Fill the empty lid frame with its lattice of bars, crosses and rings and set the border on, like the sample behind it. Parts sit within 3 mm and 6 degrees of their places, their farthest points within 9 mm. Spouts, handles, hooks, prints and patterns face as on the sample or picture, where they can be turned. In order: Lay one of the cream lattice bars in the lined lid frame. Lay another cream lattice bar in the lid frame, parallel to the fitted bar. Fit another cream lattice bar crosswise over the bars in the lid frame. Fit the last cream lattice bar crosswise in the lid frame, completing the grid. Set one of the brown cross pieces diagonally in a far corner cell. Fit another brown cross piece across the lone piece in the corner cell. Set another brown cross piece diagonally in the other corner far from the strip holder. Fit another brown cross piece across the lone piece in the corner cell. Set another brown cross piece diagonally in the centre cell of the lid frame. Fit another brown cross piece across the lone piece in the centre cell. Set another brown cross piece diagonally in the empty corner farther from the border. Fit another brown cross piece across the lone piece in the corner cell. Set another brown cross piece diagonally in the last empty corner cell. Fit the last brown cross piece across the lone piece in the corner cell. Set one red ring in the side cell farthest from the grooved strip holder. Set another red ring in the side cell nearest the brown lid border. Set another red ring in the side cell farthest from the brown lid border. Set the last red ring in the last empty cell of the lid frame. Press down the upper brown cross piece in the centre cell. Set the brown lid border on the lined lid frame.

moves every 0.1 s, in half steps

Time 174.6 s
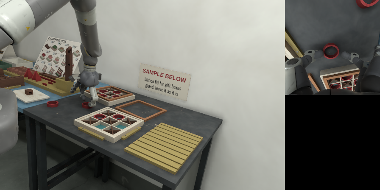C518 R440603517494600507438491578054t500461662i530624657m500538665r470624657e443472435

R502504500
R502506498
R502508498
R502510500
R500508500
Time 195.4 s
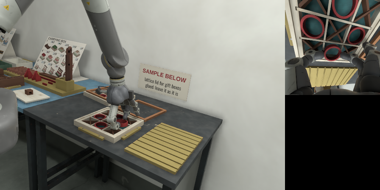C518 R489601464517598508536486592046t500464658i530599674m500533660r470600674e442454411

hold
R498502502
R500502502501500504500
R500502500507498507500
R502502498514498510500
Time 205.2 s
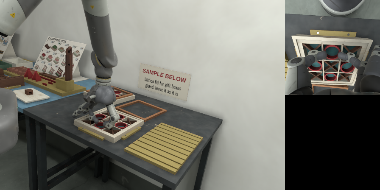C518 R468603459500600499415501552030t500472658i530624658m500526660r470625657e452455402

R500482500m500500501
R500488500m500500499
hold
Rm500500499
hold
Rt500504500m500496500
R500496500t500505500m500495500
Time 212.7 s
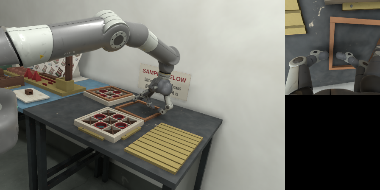C518 R529601509492600506421490561020t500477658i530625657m500520660r470624657e475507429

R500512500
R500518500
R500512500
R500504500
R500502500
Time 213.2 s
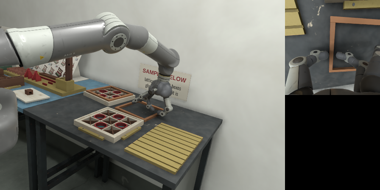C518 R529604509492599506421490561020t500477658i530625657m500520660r470624657e476509430

hold
hold
R500506500500498498500t500504500m500496500
R500514500t500505500m500495500
R498514500t500505500m500495500
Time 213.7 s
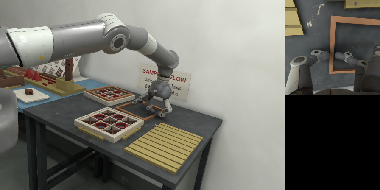C518 R529606509493600506421491560013t500480658i530625657m500517660r470624657e476509430

R500510500t500504500m500495500
Rt500504500m500495500
R500502500m500495500
Rt500499499m500499499
Rt500501498i500497503m500496497r500497503
Ri500493506m500495497r500494505
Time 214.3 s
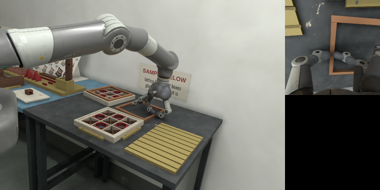C518 R529607509493600506421491560007t500483658i530625657m500513660r470624657e476510430

Rt500503498i500493506r500493506
Ri500494505r500492506
Ri500494504r500492506
R500498500500500502500t500503499i500495504r500492506
R500494498503500504500i500496503r500493505
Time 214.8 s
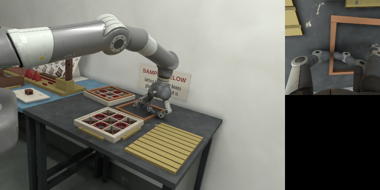C518 R529607509493600506421491560006t500483657i530615665m500512659r470614666e476510430

R502490498505500505500i500495503m500495498r500495503
R504476497505500507500t500504498i500497502m500494497r500496502
R502464500503500507500i500495503m500493496r500495503
R498452498t500505498i500493504m500492496r500493504e502482487
R493450493i500493504m500491495r500492504
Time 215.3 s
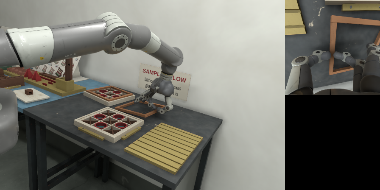C518 R529599509487599509421484560006t500484657i530607670m500513661r470604672e477508427

R488466482t500504499i500493504r500493503
R482488469500498500500t500503499i500493504r500494503
R471498455500496500500
R460498440500496500500i500496502m500489493
R452498428500496500500
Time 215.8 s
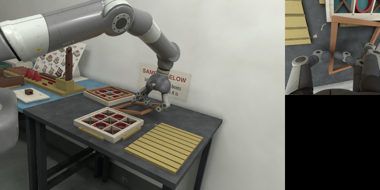C518 R522595499488599509420485558006t500484657i530598675m500514662r470596676e478492416

R448498420500496500500
R446498419500496500500i500498501m500490494r500499500
R444498419498494500500
R444500421498494500500
R446500421498494500500
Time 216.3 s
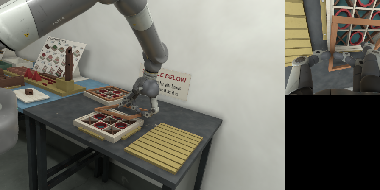C518 R508595477489599509417486555006t500483658i530596676m500513661r470595676e473473399

R452498428
R460498438498496500500
R469502453
R477506466
R486510480
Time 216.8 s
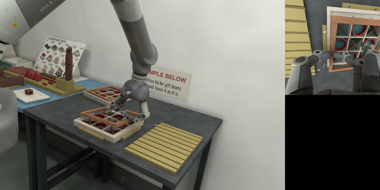C518 R497595461490599508416487552006t500483658i530596676m500512661r470595676e467463390

R492512489
hold
hold
hold
R498506498505496495500
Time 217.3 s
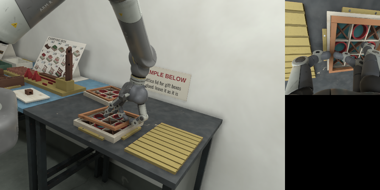C518 R496597460489599507416487552006t500483658i530596676m500512661r470595676e467463389

R495512495510496490500
R495512495509498492500
R498512498
R498510500
R496504501
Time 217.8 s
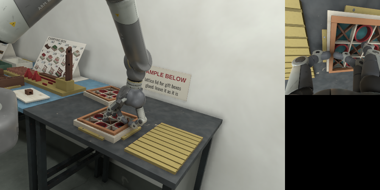C518 R496600459494599512414488550006t500483658i530596676m500512660r470595676e467462388

R496502501
R500504500500500502500
R502504500
R502502500500498502500
hold
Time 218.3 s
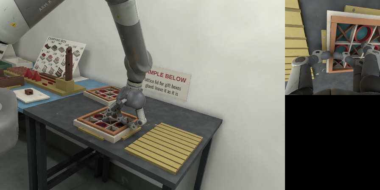C518 R495601459493599513414487550006t500483658i530596676m500512660r470595676e468463388

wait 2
Rt500502499m500496497
Rt500500499m500499500
Rt500498500m500502500
Rt500497500m500503500
Rt500495500i500502499m500506500r500502499
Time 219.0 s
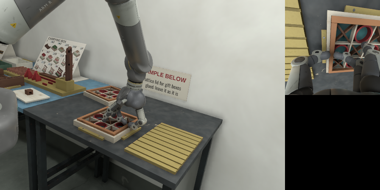C518 R495601459492599513414487549010t500481658i530596676m500514660r470595676e468463388

Rt500494500i500515492m500509500r500514493
Rt500496500i500517490m500507500r500520489
Ri500516490
Ri500512491r500515489
Ri500512491r500512491
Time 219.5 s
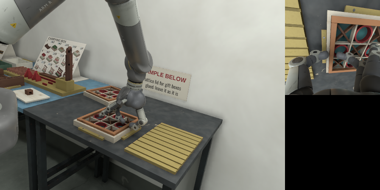C518 R495601459492599513414487549022t500476658i530617664m500522660r470617663e468463388

Ri500509492r500509493
R500498500r500505496
R500494500
R500486500
R500476500
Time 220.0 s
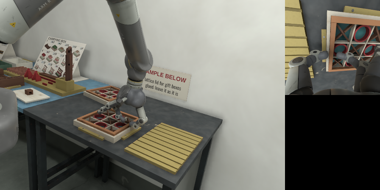C518 R495599460492599513414487549022t500476658i530624657m500522660r470624657e467463387

R500464498i500501500
R500456498
R500450500
R500456502
R500468500
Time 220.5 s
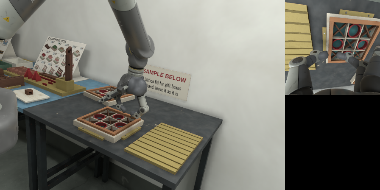C518 R495587459493599513414487549022t500476658i530625657m500522660r470624657e462457384

R500482500
hold
hold
hold
hold
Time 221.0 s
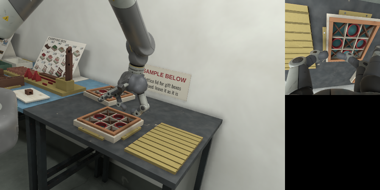C518 R495585460492599513414487549022t500476658i530625657m500522660r470624657e461456384

hold
hold
hold
hold
hold
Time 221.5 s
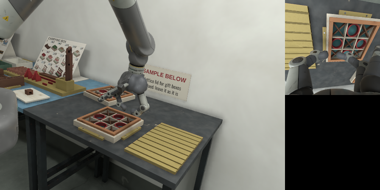C518 R495585460492599513414487549022t500476658i530625657m500522660r470624657e461456384

done
